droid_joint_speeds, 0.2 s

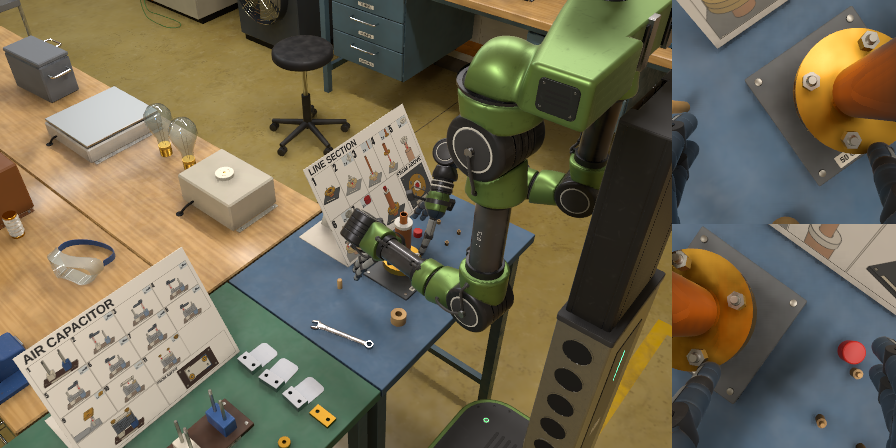R joints -8 -7 100 42 -101 56, 418 -87 957, 23 19 -95, 65 -76 1, 117, tips 0 -60 150, 12 74 146, -12 74 147. L joints -6 -9 100 43 -100 54, 411 82 952, 23 -20 -95, -65 -76 0, 126, tips 0 75 145, 12 -74 147, -12 -74 146. Torso joints 830. Base. Camera -354 1051 2200, 52 -54 -66, -74 -67 -4

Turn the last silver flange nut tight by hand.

[0.24, 0.04, -0.04, -0.01, -0.16, -0.18, 0.00, 0.000, 0.000, 0.000, 0.000, 0.000, 0.000, 0.000, 0.000, 0.000, -0.05, 0.01, 0.00, -0.01, 0.02, 0.05, 0.00, 0.000, 0.000, 0.000, 0.000, 0.000, 0.000, 0.000, 0.000, 0.000, 0.001, -0.001, 0.004, 0.01]
